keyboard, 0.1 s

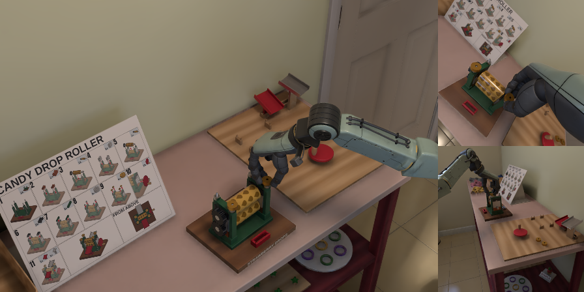R 125 1185 1236, 0 100 -1, -82 0 57, 17, tips 19 38 148, 31 74 150, 8 75 149, -13 51 68. Base. Camera 1358, 0 66 75, 100 0 0

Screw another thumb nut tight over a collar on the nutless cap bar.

> e8 x15
